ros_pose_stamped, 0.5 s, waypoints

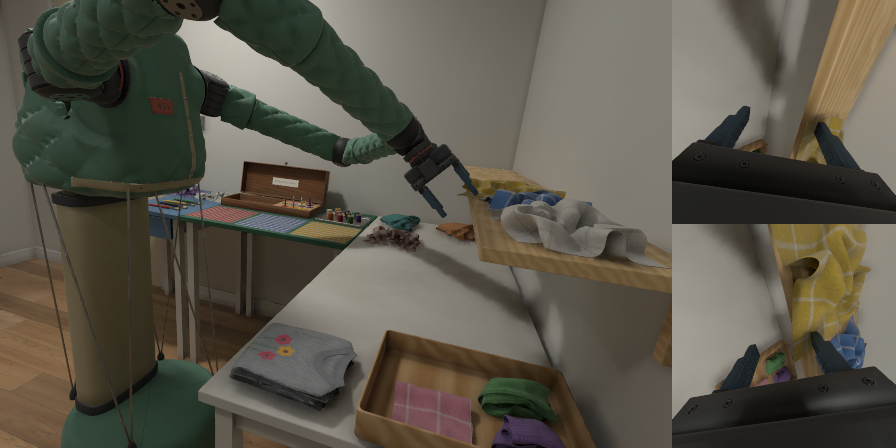R 948 -15 1082, 71 -2 -70, 70 -2 71, 73. L 942 150 1075, 71 -2 -70, 70 -3 71, 91. Base. Camera 931 -849 1213, -29 92 -25, 94 32 8
right_pose: {position: {x: 0.9479, y: -0.0152, z: 1.0820}, orientation: {x: 0.663, y: 0.642, z: 0.267, w: 0.277}}
right_gripper: {position: 0.0725}
left_pose: {position: {x: 0.9420, y: 0.1504, z: 1.0753}, orientation: {x: 0.663, y: 0.640, z: 0.271, w: 0.278}}
left_gripper: {position: 0.0908}
base: {forward: 0.0000, left: 0.0000, turn_left: 0.000}

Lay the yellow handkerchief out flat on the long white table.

right_pose: {position: {x: 0.9580, y: -0.0147, z: 1.0916}, orientation: {x: 0.662, y: 0.642, z: 0.266, w: 0.279}}
right_gripper: {position: 0.0530}
left_pose: {position: {x: 0.9553, y: 0.1491, z: 1.0897}, orientation: {x: 0.662, y: 0.640, z: 0.270, w: 0.280}}
left_gripper: {position: 0.0562}
